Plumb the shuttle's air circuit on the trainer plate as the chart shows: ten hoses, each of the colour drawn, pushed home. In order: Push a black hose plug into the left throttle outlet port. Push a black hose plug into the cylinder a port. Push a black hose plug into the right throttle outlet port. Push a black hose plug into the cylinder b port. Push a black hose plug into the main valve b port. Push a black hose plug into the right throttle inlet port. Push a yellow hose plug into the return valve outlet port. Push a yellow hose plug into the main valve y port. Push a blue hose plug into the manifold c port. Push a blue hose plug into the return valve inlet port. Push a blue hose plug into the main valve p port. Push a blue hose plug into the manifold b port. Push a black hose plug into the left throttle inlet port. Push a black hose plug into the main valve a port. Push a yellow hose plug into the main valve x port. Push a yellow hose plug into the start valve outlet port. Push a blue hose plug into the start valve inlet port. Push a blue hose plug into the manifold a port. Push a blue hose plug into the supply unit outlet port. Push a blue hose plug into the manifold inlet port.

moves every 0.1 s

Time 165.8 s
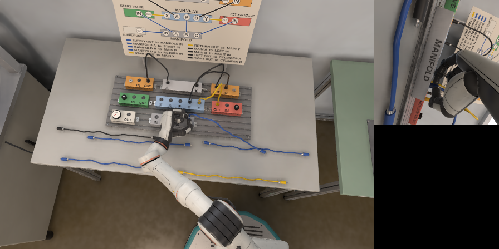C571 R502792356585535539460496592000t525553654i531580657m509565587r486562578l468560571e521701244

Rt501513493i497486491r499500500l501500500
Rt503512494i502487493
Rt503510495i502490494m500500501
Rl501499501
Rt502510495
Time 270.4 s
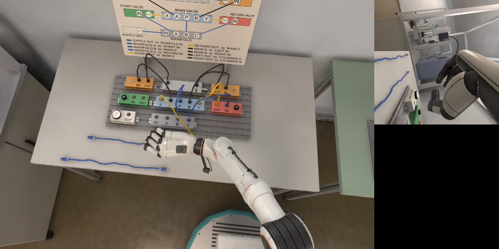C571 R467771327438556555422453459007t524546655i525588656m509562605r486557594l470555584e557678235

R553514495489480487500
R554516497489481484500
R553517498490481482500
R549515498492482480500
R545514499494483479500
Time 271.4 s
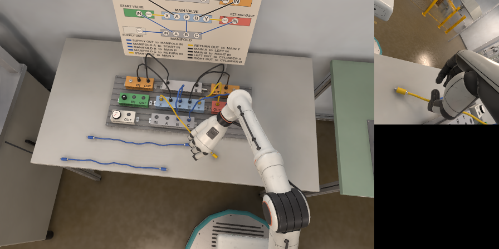C571 R515789320480598504437490423007t524546655i525588656m509562605r486557594l470555584e562688252

R522507498498491481500
R516505498498493485500
R511504499499496489500
R505501500
hold
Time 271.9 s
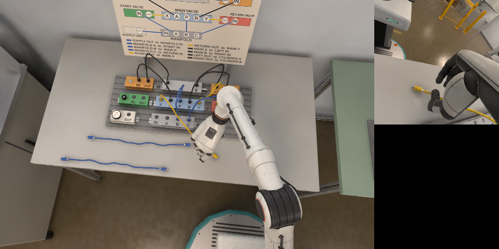C571 R522791319499600500442500418007t524546655i525588656m509562605r486557594l470555584e558691254

hold
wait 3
R501501499
hold
hold
hold
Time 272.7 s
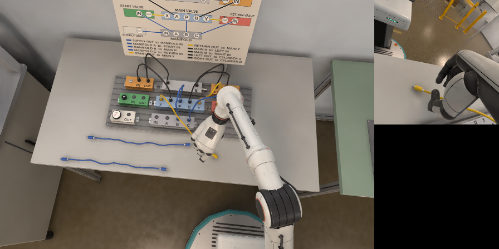C571 R522792319499600500442500418007t524546655i525588656m509562605r486557594l470555584e558692255

R506506496
R511514492501501501500
R514518490501502501500
R514517490501502501500
R510516493
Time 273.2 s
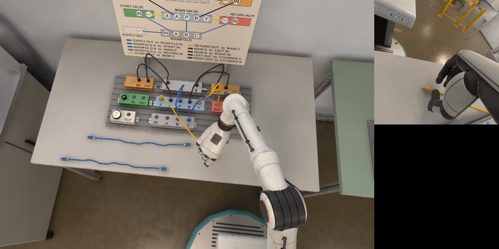C571 R528800315498600501440500420007t524546655i525588656m509562605r486557594l470555584e561690253

R504513497501501501500
R500511500
R499509501
R498509501
R498507501
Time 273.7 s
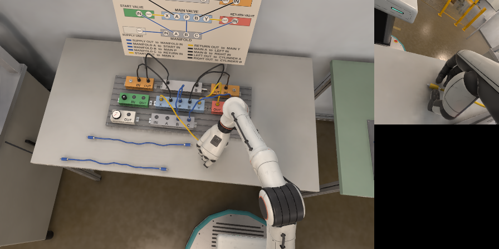C571 R527807316498600502440500420007t524546655i525588656m509562605r486557594l470555584e561692255

R499503500
hold
Rt500502500i500497500
Rt500505500i500495500
hold
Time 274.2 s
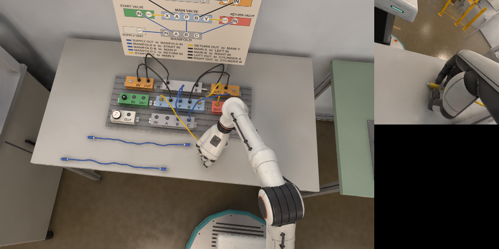C571 R527807316498600502440500420002t524549655i525584657m509562605r486557594l470555584e560692256

Ri501495500
Rt500503500i501495500
Rt501502498i501496498m500500499
Rt502511493i502489493m500500496r500500496l500501497
Rt503519489i504482488m500499495l501500496
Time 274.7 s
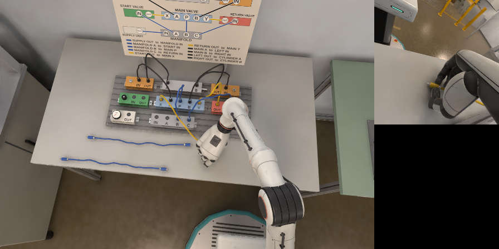C571 R527807316498600502440500420000t525552653i527581655m509562603r486557591l470556583e560692256

Rt503521489i504481489m500500495r500500496l501501496
Rt502521490i500480489m500500495r500500496l501501496
Rt504521490m500500495r500501496
Rm500500496r500501496l500501497
Rt505521489m500500496r500501496l500501497
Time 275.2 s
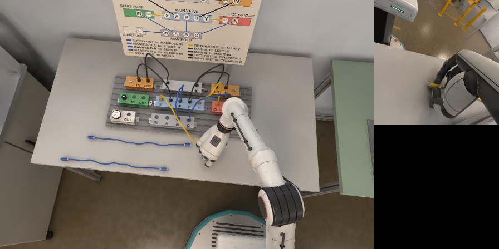C571 R527807316498600502440500420000t523553653i528580656m509561595r486558585l470557577e560692256

Rm500500496r500501496l500501497
hold
Rm500501497r500501497l500501497
R500495499
R500487499t505521489m500502498r499502498
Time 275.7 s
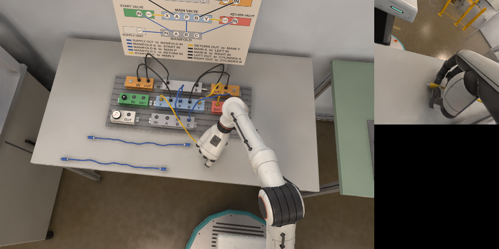C571 R527806316498600502440500420000t524553653i528580656m509562590r486559581l469559573e560692256

R497479500501500502500
R491475500502501504500
R479477502504502509500
R466483505506503515500
R458486508509504518500
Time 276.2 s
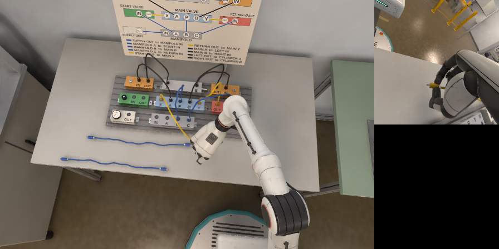C571 R514795319481598510437496422000t524553653i528580656m509564589r485560580l469559573e561688250

R454486510510505520500
R451485513511506521500
R452487516512508520500
R452488519513510519500
R453489522513511518500
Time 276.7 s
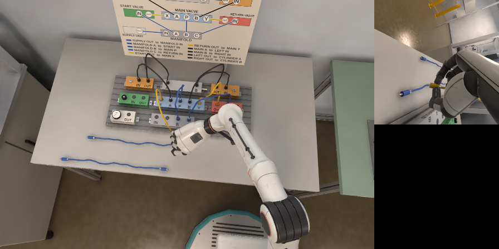C571 R486787330454581535429490430000t524553653i528580656m509564589r485560580l469559573e559685246

R454491526514512516500t506521489r500501499
R456493529514513514500
R458495532514514511500
R460496535515515509500
R463497539515517507500
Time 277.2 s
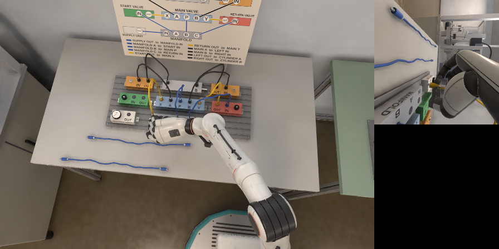C571 R462783350453559565415490448000t525553654i528580656m509564589r486561580l469559572e552687247

R466499542514517504500
R469500545513517501500
R472501546512517500500
R477502544510516499500
R482504539508514498500
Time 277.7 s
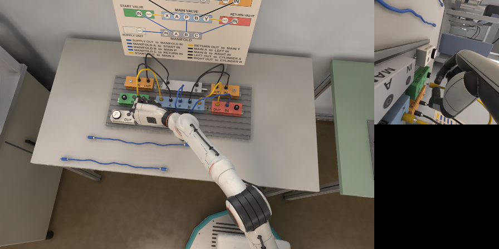C571 R448784376476545586403498475000t525553654i528580656m509564589r486561580l469559572e540697253

R488503530506511498500
R492502522505508499500
R496500513503505500500
R499500504
hold
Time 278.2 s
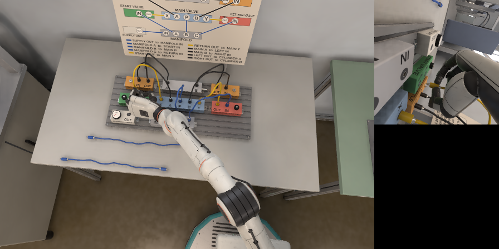C571 R445785385486541590401500485000t525553654i528580656m509564589r486561580l469559572e534704257

R501499499501500500500
hold
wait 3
R501498499
R501497500
Rt506521489
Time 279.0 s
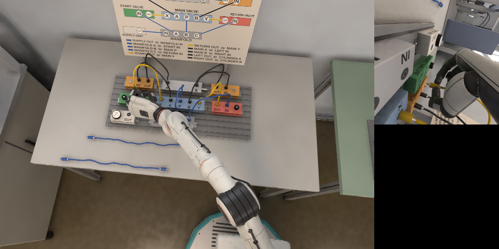C571 R445784385486540590401501485000t525553654i528580656m509564589r486561580l469559572e534704257

hold
hold
hold
hold
R502500499501500502500
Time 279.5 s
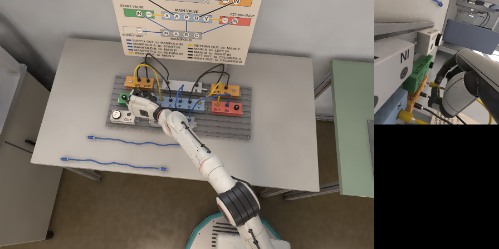C571 R445784385486541590401501485000t527553654i528580656m509564589r486561580l469559572e534704257

R503502501502500504500
R503504502503500504500
R503504502503500504500
R503504501502501503500
R502503500
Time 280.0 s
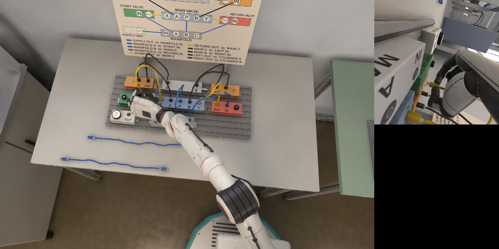C571 R446786387484536592401495485000t527553654i528580656m509564589r486561580l469559572e534706258

R501504499501500500500
R501504499
R501504499
R501504499
R502503498
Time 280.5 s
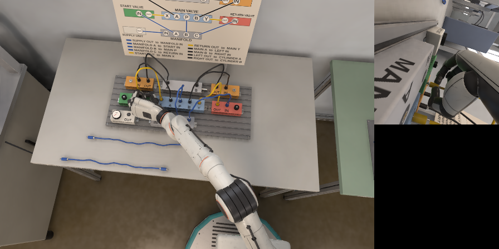C571 R447789387484535592401495485000t527553653i528580656m509564589r486561580l469559572e534707259

R502504498
R503505498t501522489i502479488
R504507499
R504509499
R505510500
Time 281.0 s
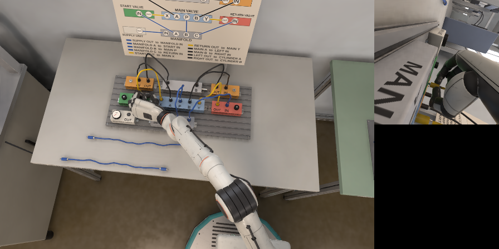C571 R447790386484535592401494485000t524554653i527581656m509564589r486561580l469559572e534708259

R505511500
R505512500
R505512500
hold
R505511500
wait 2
R504508500
R503505500500500500500
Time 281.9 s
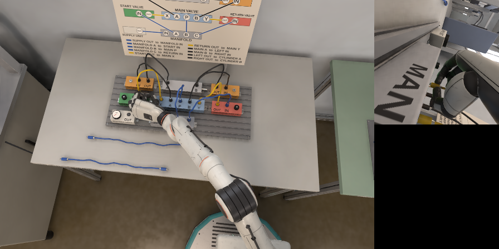C571 R447791386484535592401494485000t523554653i527581656m509564589r486561580l469559572e533708260

R503503500
R503500500i504477487
R502498499
R501496499
hold
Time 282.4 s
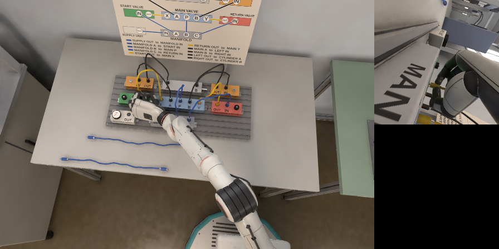C571 R447791386484535592401494485000t524554654i526581656m509564589r486561580l469559572e534708259

hold
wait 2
R501500499
R501502499
hold
R501502499
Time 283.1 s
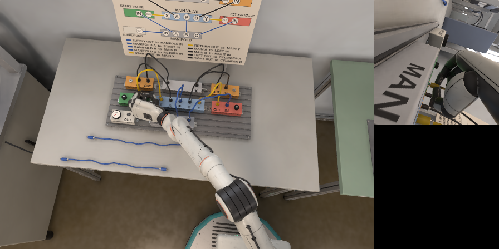C571 R447790386484535592401494485000t523554654i526581656m509564589r486561580l469559572e534708259

hold
hold
R501500499
R501499499i505478487
Rt503515492i503484491m500499503r500499502l501499502
Rt502503498i501495497m500498510r500499505l501499505
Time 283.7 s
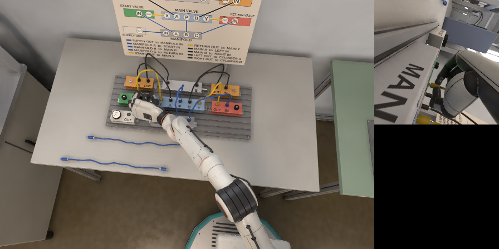C571 R447790386484535592401494485000t523554654i526581656m509563590r486561580l469559573e534708259

Rt501495501i499504500m499500511r500495510l502496508
R501499499t501494501i499505500m500500509r500497511l501497509
Rt501494501i499505500m500502505
Rt501497501m500500503r500500503l500500504
Ri500500499m500500503r500500502
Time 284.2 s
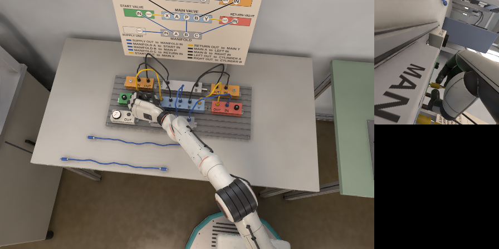C571 R447791386484535592401494485007t525546655i525587657m509563603r486557593l470555584e534708259

Rt500501500i500499500
R501498501500500499500m500500502
R501497503500500498500t499504499i500498500
Rt500505500i501495500
Rt500504500
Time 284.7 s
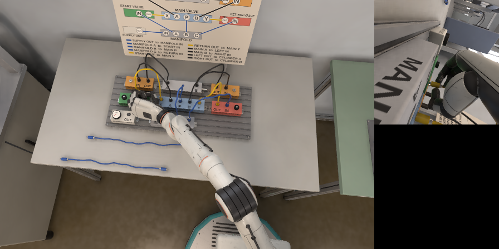C571 R447790387485535592401496485001t524551655i525584657m509562605r486557594l470555585e534708260

Rt500503500i500501500
Rt500498500i500499500
Rt501506496i501491495m500500498r500501498l500501498
R501499499t502515492i503482491m500499495r500500496l501500496
Rt503522488i505477487r500500496l501501496
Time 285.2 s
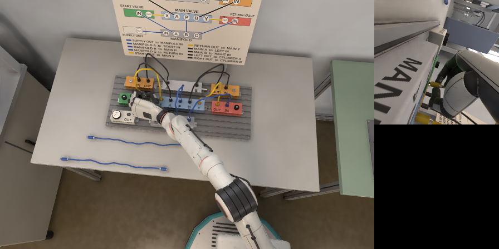C571 R447790387485535592401496485000t525553653i526581656m509562602r486557591l470556582e534708259

Rm500500495r500500496l501501496
Rm500500495r500500496l501501496
Rr500501496
Rm500500496r500501496l500501497
Rm500500496r500501496l500501497
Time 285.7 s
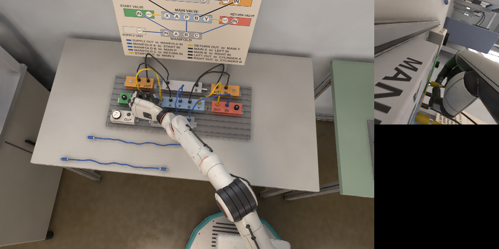C571 R447790387485535592401496485000t525554653i526581656m509562595r486558585l470557576e534708260

hold
Rm500500496r500501496l500501497
hold
Rm500501497r499502498l500501498
R501499500
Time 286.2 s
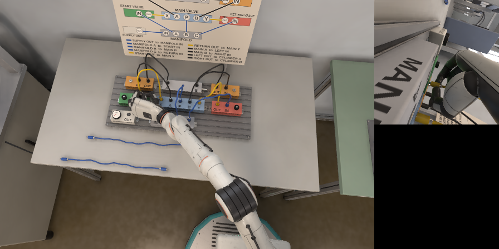C571 R447790387485535592401496485000t525554653i526581656m509562590r486559580l469559573e534708260

R501499501m500502499r499502499
R501500502
R501502502
R502504501
R503506501
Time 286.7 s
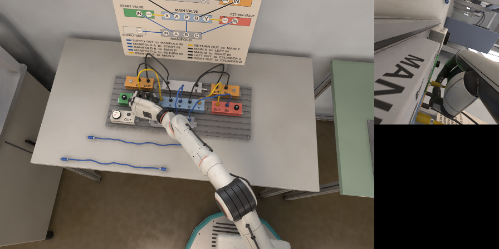C571 R447791388484535592401496485000t524554652i526581656m509564589r486560580l469559573e533709260

R504508501
R505510501
R505512500
R504513500
R504512499
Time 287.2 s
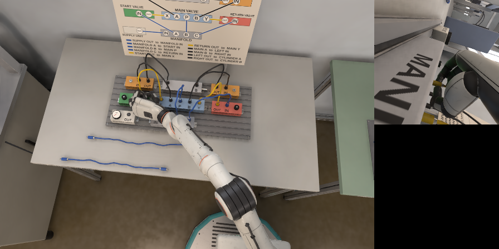C571 R447792388484535592401495485000t523556650i526581656m509564589r486560580l469559573e533710261

R504511499t504517493r500501499
hold
hold
hold
R503504499
R502501499
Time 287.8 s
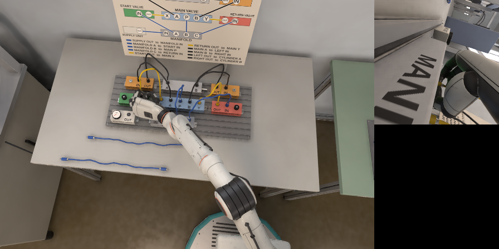C571 R447793389485535592401495485000t523556650i526582656m509564589r486561580l469559572e533710261

R501498499
R501496499501500501500
R501496499
hold
hold
Rt503515494i504481489m500500501r500500501l500500501
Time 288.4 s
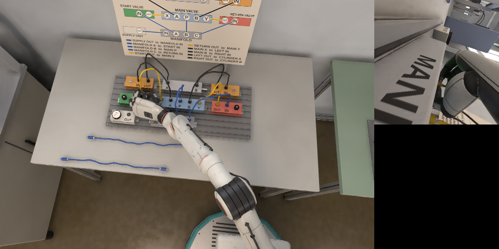C571 R447792389485535592401495485000t524556651i526581656m509564589r486561580l469559572e533710261

Rt502505499i502490494m500498507r500497504l501498503
Rt500494503i500502499m499497511r500499507l501499506
Rt500490504i499506500m499500508r500498508l501498507
Rt499490503i499506500m500500504l500498506
Ri499505501m500500503r500500503l500499504
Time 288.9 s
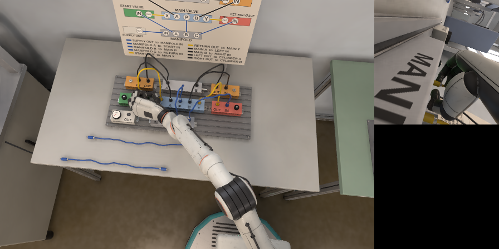C571 R447792389484534593401495485007t524546654i525587656m509562599r486558589l469556581e533710261

Rt500499500i500501500m500500503r500500503l500499504
Rm500500503r500500503
R502496493i500499500m500500503r500500503
R503491484m500500503r500499503l501500501
R501486475498500501500m500500503
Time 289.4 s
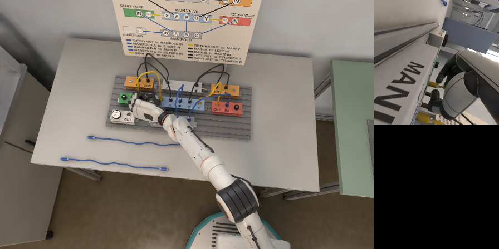C571 R448789384484535592401494485007t524546654i525588657m509562604r486558593l470555584e534707259

R497486470496500502500
R486488467492499505500
R471491466487499509500
R461492464482499511500
R456494462480499512500
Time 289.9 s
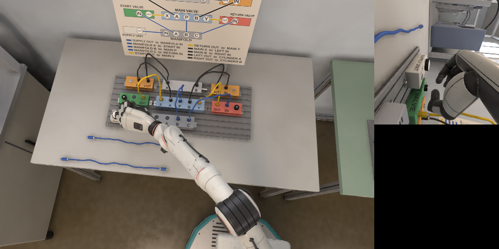C571 R436786368478549584403479486007t524546654i525588657m509561605r486557594l470555585e532699251

R456493463480499512500
R455494463481498512500
R456495466481498512500
R457497470482497511500
R462499477486496509500
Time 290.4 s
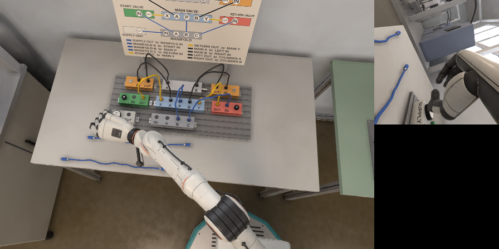C571 R408785347462571559411454497007t524546654i525588657m509561605r486557594l470555585e525701247

R469503486491495507500
R480503493495496505500
R493501498
hold
R502499500500499501500
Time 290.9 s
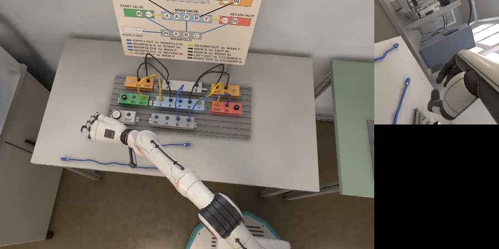C571 R400786344455572553414449497007t524546654i525588657m509561606r486557594l470555585e521706249

hold
hold
hold
B500504500
B500517500
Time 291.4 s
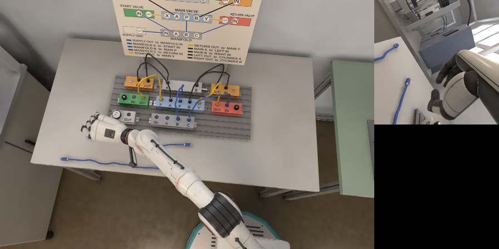C571 R399786345455572552414449496007t524546654i525588657m509561606r486557594l470555585e521707249

B501533499
B501544499
R499500499 B501547500
B501542500
B500530500
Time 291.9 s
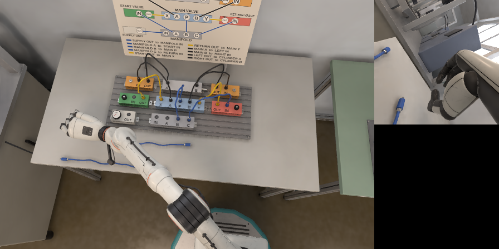C571 R376787348455572553414449496007t524546654i525588657m509561606r486557594l470555585e499707252

B500513500
hold
hold
hold
hold
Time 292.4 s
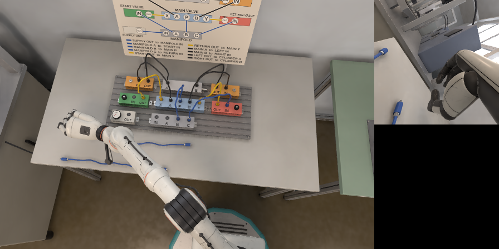C571 R375786348455572553414449496007t524546654i525588657m509561606r486557594l470555585e496706252

hold
hold
hold
R500499497497502500500
R500500494493504501500
R500500491489506502500
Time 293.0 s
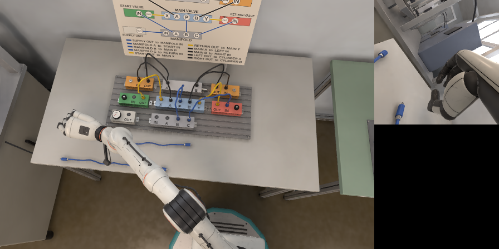C571 R375787347456574550414448501007t524546654i525588657m509561606r486557594l470555585e496706252

R500500488486508502500
R499500486484510502500
R498502485481511503500
R499503485481512503500
R499503485481513503500
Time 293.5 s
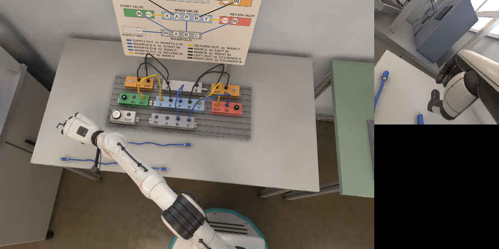C571 R374789339459586532421449534007t524546654i525588657m509561606r486557594l470555585e495703248

R499502484481514503500
R500503485482515503500
R499503484481519502500
R499503483479523501500
R499503482481523501500
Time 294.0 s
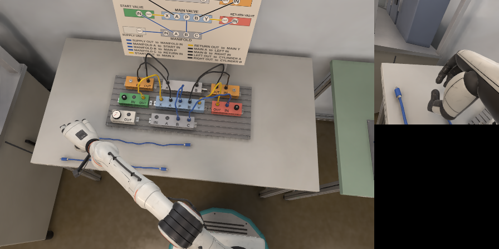C571 R373792331460591513439463570007t524546654i525588657m509561606r486557594l470555585e493700242

R500504483483520502500
R500504484486519504500
R500504482486519504500
R500504481487519504500
R500504481487519504500
